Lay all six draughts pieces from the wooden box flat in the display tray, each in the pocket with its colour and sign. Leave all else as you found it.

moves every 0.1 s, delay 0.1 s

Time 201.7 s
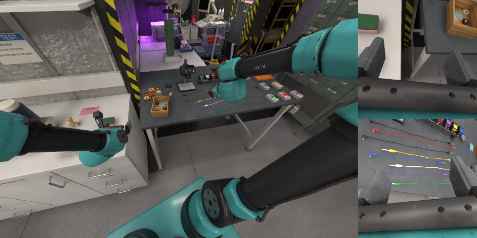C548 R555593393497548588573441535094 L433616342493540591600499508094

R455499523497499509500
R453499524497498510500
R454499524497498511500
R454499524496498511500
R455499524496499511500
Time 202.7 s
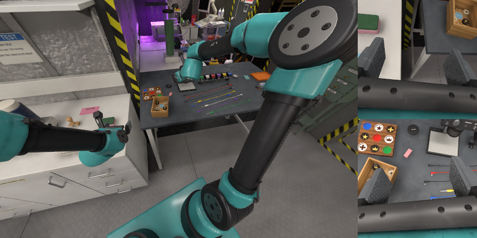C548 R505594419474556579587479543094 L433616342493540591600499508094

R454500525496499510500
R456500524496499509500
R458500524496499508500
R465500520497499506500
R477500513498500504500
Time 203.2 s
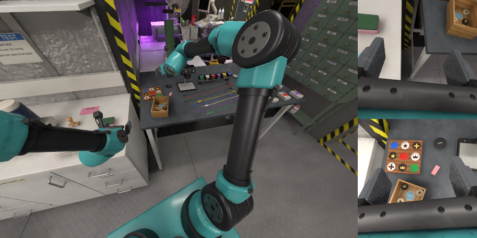C548 R480594432464557573589498546094 L433616342493540591600499508094

R487499507
R495499503
hold
hold
R500505496498501500500
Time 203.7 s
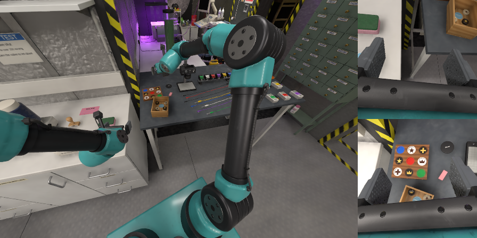C548 R476594434463557573589500545094 L433616342493540591600499508094

R500511490496502499500
R499518482493504498500
R499523477490507497500
R498526475487509496500
R499526475487510495500
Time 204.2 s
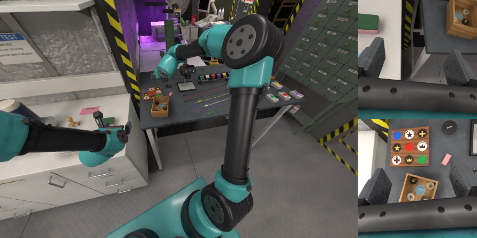C548 R476602426471567568593502538094 L433616342493540591600499508094

R498527474487509495500
R498526476488508496500
R499521481491507497500
R499513486495504498500
R500506493498502499500
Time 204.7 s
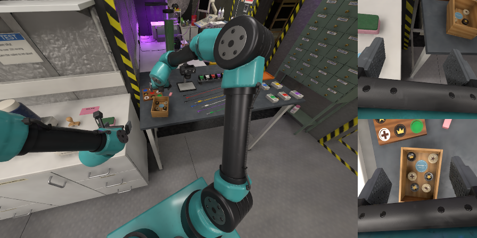C548 R475615414486581557597501523094 L433616342493540591600499508094

R500502498
hold
hold
R498504502497500499460
R496509503494500499460
R494515506490500498460
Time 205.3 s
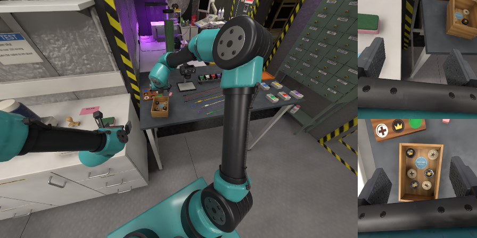C548 R475616413487583555598501522091 L433616342493540591600499508094

R493518507486500496460
R492519508484500496460
R492519508483500496460
R493520507483500496460
R492520507483500496460
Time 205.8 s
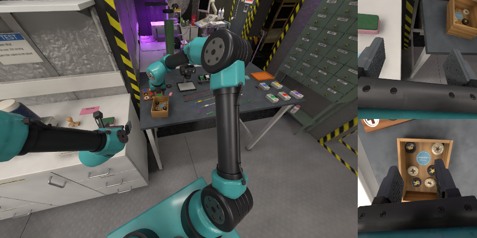C548 R471625416493595532598500522046 L433616342493540591600499508094

R492519506483500497463
R492520506484500497500
R494517505488500497500
R495512503493500498500
R497505502
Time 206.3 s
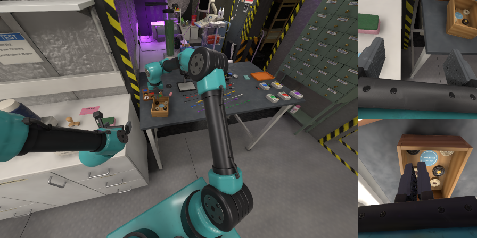C548 R467636419499600503598500522001 L433616342493540591600499508094

R499502501
hold
hold
R500510499
R499521498500501500500
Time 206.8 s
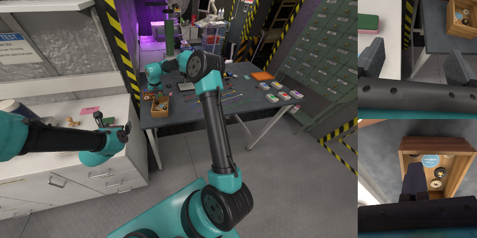C548 R466637420499600500598500522000 L433616342493540591600499508094

R499530499
R500529500
R500522500
R500510500
R500503500
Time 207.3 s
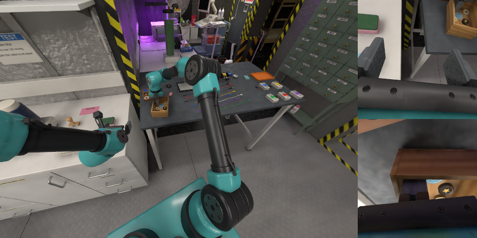C548 R466650419500600500598500521000 L433616342493540591600499508094

R500501500
hold
hold
R501501499
R501502498
R502502497
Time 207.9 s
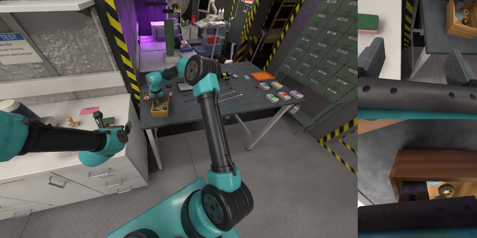C548 R466650419500600500598500521000 L433616342493540591600499508094

R503502497
R503502497
R503502497
R503502497
R503502497
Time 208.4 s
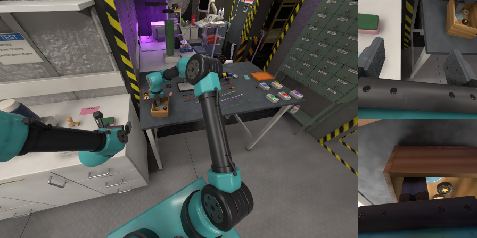C548 R467650418499600500598500521000 L433616342493540591600499508094

R502502496
R502502496
R503502497
R503502497
R503502497
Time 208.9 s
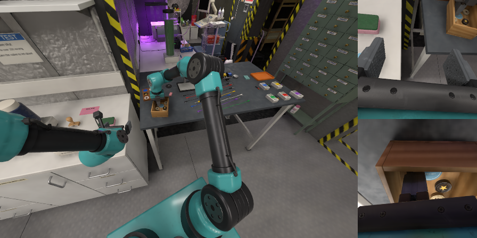C548 R469650416499600500598500521000 L433616342493540591600499508094

R503502496
R503502496
R503502497
R502502497
R502502497
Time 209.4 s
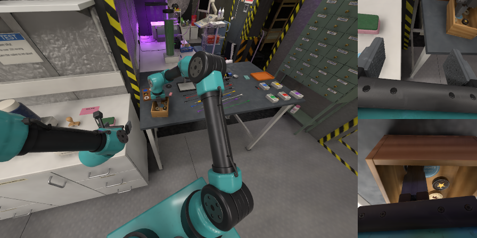C548 R470650414499600500598500521000 L433616342493540591600499508094

R503502496
R503502496
R503502497
R502502497
R503502497
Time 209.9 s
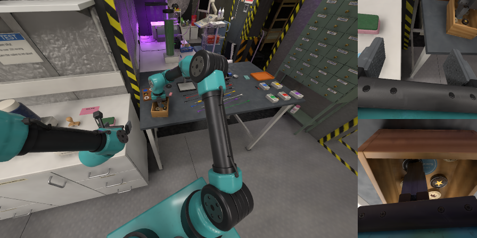C548 R471650413499600500598501521000 L433616342493540591600499508094

R503502496
R502502497
R502502498
hold
R501502499
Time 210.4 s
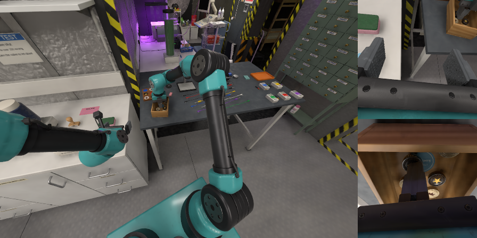C548 R472650411499600500598500521000 L433616342493540591600499508094

hold
hold
R500498500501500500500
R499494502503501500538
R498492506507502501500
R497493509511503502500
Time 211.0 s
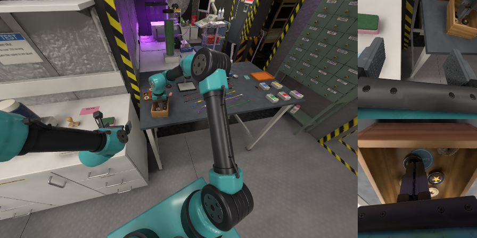C548 R472649412499600504598500520006 L433616342493540591600499508094

R496494510513503502500
R496495510513503502500
R497497508510503502500
R498498506506502502500
R499499503
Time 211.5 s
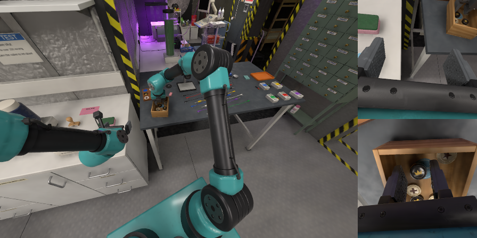C548 R470647417497597524599500514038 L433616342493540591600499508094

R500499501501500500500
R500500500
hold
R500501500
R499504501
R499508501
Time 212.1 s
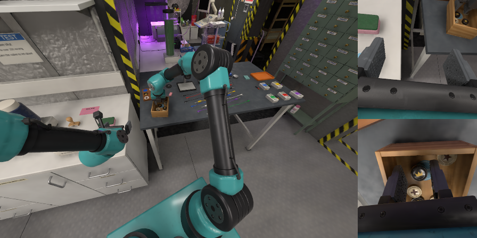C548 R470646417496597526599500514038 L433616342493540591600499508094

R500510500
R500508500
R500504500
R500501500
R500500500500500500487
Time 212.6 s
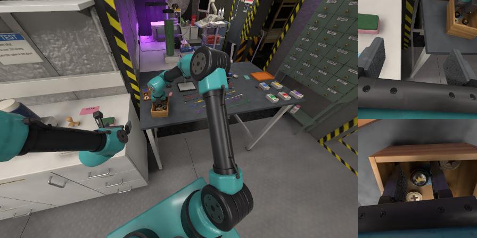C548 R470650418496597525599500514038 L433616342493540591600499508094

hold
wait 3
R500500500500500500495
hold
hold
R500492500
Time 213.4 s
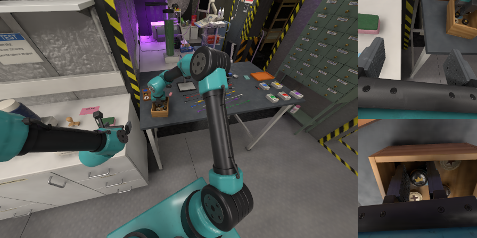C548 R470650418496597526599500514029 L433616342493540591600499508094

R500481500
R500467500501499500500
R499460502502497500500
R493468511502495501500
R486482523502494501500
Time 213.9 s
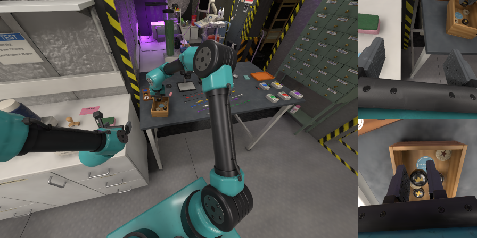C548 R469636419495596527599500517029 L433616342493540591600499508094

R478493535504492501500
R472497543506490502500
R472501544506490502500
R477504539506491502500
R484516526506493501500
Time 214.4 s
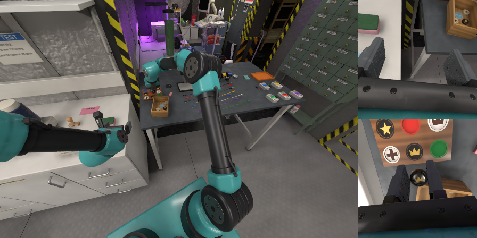C548 R457633438488594533594501533029 L433616342493540591600499508094

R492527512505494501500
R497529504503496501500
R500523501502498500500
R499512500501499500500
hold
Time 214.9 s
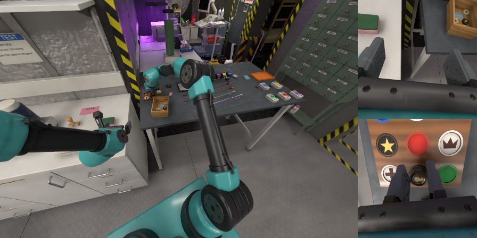C548 R453645443484591537591500541029 L433616342493540591600499508094

R500500499
hold
hold
R500503499
R500507498
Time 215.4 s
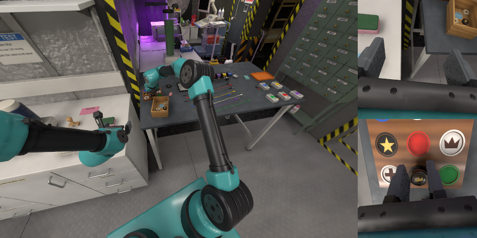C548 R453645443483591537591500541029 L433616342493540591600499508094

R500508499
R500505500
R500504501
R499504501
hold
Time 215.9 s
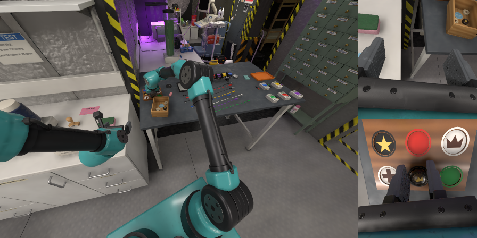C548 R453648443483591537591500541029 L433616342493540591600499508094

R500501500
hold
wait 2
R500500500500500500510
R500500500500500500509
hold
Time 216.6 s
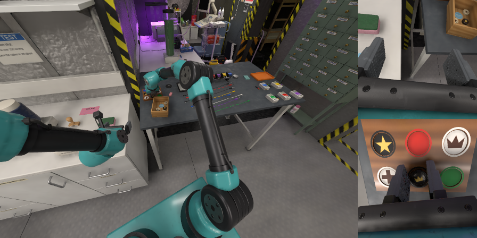C548 R453649443484591537591500541033 L433616342493540591600499508094

hold
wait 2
R500492500499500500500
R501482499498501500462
R506471493495503499500
R513468484491504498500
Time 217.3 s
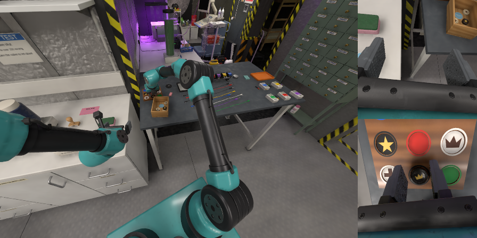C548 R454644442484592535592501540029 L433616342493540591600499508094

R522475472489505497500
R528491462487506496500
R532499457486507495500
R534502457485507495500
R534502457486507495500
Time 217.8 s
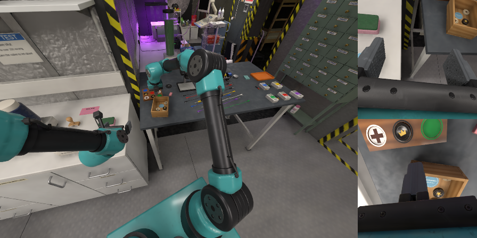C548 R465635427492598518595502530000 L433616342493540591600499508094

R532503459488506496500
R523504469492504497500
R515505480495502498500
R507503490
hold
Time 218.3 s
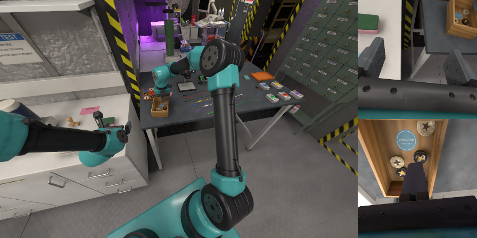C548 R480637408500600501598500521000 L433616342493540591600499508094

hold
R500501500
hold
hold
R500510500
R500521500
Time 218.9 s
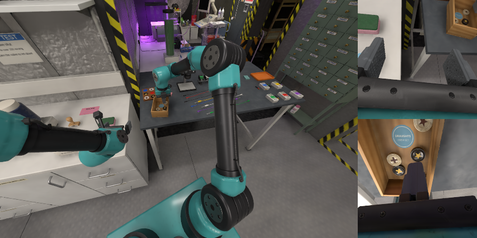C548 R480637408500600500598500521000 L433616342493540591600499508094

R500529500
R500530500
R500521500500501500500
R500511500
R500503500500500500500
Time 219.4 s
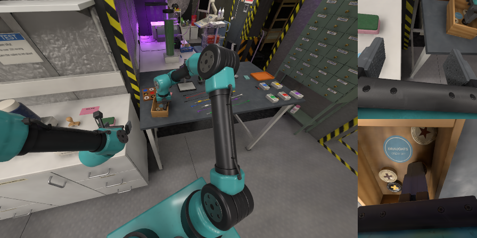C548 R480650408500600500598500521000 L433616342493540591600499508094

hold
hold
R499502501
R497502501
R496502502
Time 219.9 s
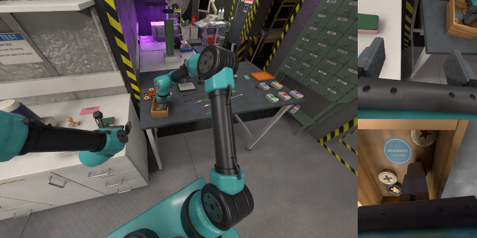C548 R480650408500600500598500521000 L433616342493540591600499508094

R496502502
R496502502
R496502502
R496502502
R496502502
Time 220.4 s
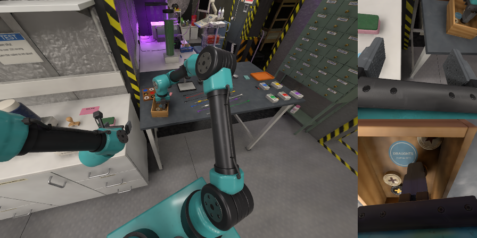C548 R478650409500600500598500521000 L433616342493540591600499508094

R496502502
R496502502
R496501502
R496501502
R496501502
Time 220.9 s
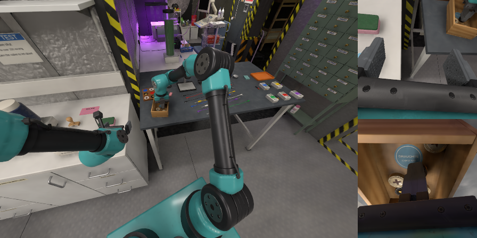C548 R476650410500600500598500521000 L433616342493540591600499508094

R496501502
hold
hold
hold
R500498500502502500500
R500495501504504500538
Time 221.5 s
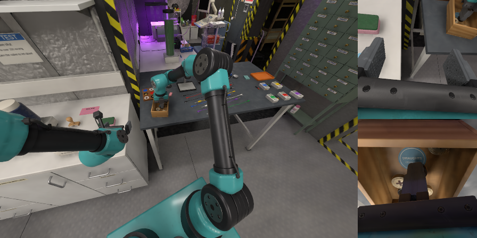C548 R475650411500600500598500520000 L433616342493540591600499508094

R501493502508508500500
R501493503511512500500
R501493504512513501500
R501495505512513502500
R501496504510510502500
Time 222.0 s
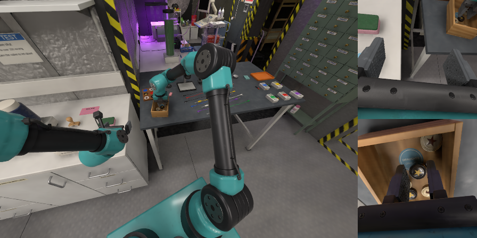C548 R476647412501598517600499502034 L433616342493540591600499508094

R500498503507507501500
hold
R500500500
hold
hold
R499504500
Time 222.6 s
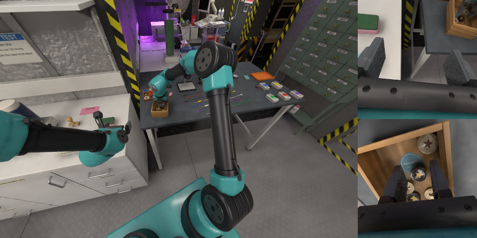C548 R476646413502597526600500493038 L433616342493540591600499508094

R498509500
R499510500
R500508500
hold
hold
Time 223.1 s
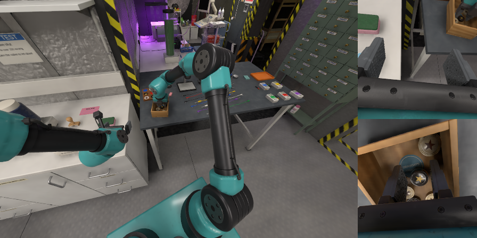C548 R476650413502597525600500493038 L433616342493540591600499508094

R500500500500500500487
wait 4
R500500500500500500495
hold
hold
R500493500
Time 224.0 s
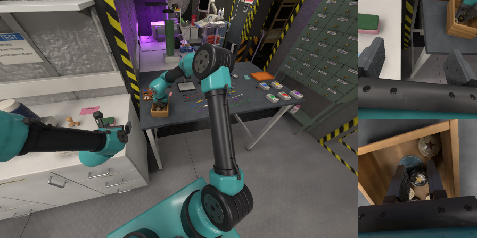C548 R475650413502597525600500493029 L433616342493540591600499508094

R500484501
R496472505501499500500
R490465510501496500500
R480471520502493501500
R471483530502490501500
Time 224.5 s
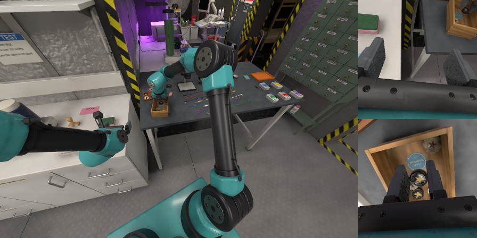C548 R473640416501596526600500496029 L433616342493540591600499508094

R465493536503486501500
R463497537504485502500
R462499537505484502500
R462500537506484501500
R462501538506485501500
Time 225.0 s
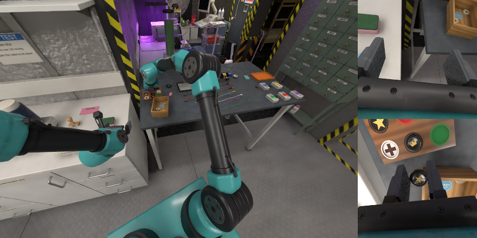C548 R453635436491595531597502524029 L433616342493540591600499508094

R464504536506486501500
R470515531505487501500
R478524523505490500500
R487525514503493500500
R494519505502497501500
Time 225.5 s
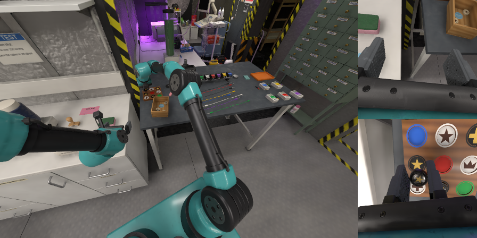C548 R438642451482592535589500545029 L433616342493540591600499508094

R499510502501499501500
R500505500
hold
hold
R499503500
